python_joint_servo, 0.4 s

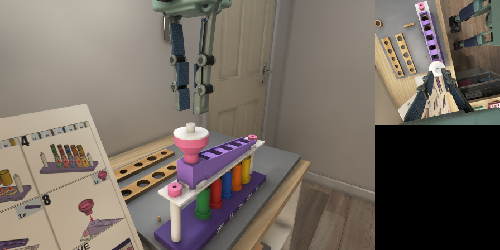R joints -20 7 5 107 -1 67 -65, 405 170 281, 0 0 -100, -100 -1 0, 25. Torso joints 341. Base. Camera 193 414 345, 64 -70 -32, -74 -67 -1
arm.servo_j([-0.342, 0.120, 0.092, 1.862, -0.015, 1.161, -1.142])
arm.gripper.move(0.025)
torso.move(0.341)
base.move(0.000, 0.000, 0.000)

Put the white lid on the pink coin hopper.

arm.servo_j([-0.335, 0.029, 0.096, 1.753, -0.006, 1.368, -1.150])
arm.gripper.move(0.065)
